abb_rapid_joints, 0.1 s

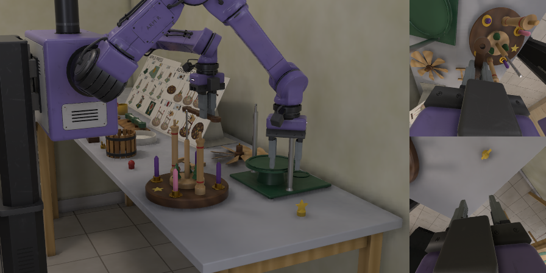R joints 144 17 -7 101 -2 -48 -44, 499 -360 171, 0 0 -100, 79 -62 0, 52. L joints 96 18 89 97 -49 -110 32, 446 -15 234, 1 0 -100, -99 -11 -1, 17. Torso joints 759. Base. Camera -245 -1464 591, 41 87 -26, 90 -43 0
T_ROB_R: MoveAbsJ [144.0,16.8,-6.6,101.0,-1.6,-48.4,-43.8], vmax, fine, tool0;
T_ROB_R: g_MoveTo 51.6;
T_ROB_L: MoveAbsJ [96.4,18.0,89.4,97.3,-48.6,-110.5,31.7], vmax, fine, tool0;
T_ROB_L: g_MoveTo 16.7;
Set_torso [759.2];
Set_base [0.0,0.0,0.0];

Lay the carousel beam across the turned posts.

T_ROB_R: MoveAbsJ [144.7,16.7,-6.7,101.1,-1.3,-49.0,-43.6], vmax, fine, tool0;
T_ROB_L: MoveAbsJ [101.8,13.4,91.3,98.3,-41.1,-112.7,36.5], vmax, fine, tool0;
T_ROB_L: g_MoveTo 0.0;
Set_torso [754.7];
